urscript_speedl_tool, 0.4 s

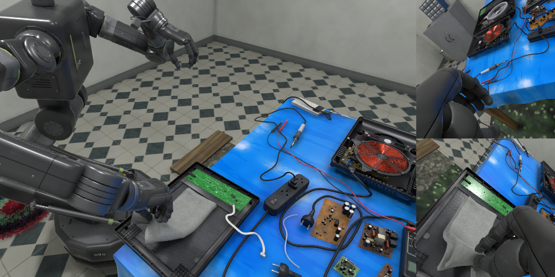R -135 543 386, 0 100 0, 63 0 77, 1, tips 15 36 125, 21 52 126, 4 52 126, -13 47 122, -28 49 109. L -85 386 887, 16 99 -5, -96 17 24, 28, tips 15 -25 124, 21 -68 125, 4 -68 125, -12 -69 122, -28 -71 109. Camera 667, 0 63 78, 100 0 0

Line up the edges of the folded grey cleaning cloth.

speedl(in_tool([0.002, -0.017, 0.004, 0.04, 0.00, 0.00]), a=5) # right
rq_move(255) # right
set_thumb([0.000, 0.000, 0.000]) # right
set_index([0.000, 0.000, 0.000]) # right
set_middle([0.000, 0.000, 0.000]) # right
set_ring([0.000, 0.000, 0.000]) # right
set_little([0.000, 0.000, 0.000]) # right
speedl(in_tool([0.000, 0.000, 0.000, 0.00, 0.00, 0.00]), a=5) # left
rq_move(180) # left
set_thumb([0.000, 0.000, 0.000]) # left
set_index([0.000, 0.000, 0.000]) # left
set_middle([0.000, 0.000, 0.000]) # left
set_ring([0.000, 0.000, 0.000]) # left
set_little([0.000, 0.000, 0.000]) # left
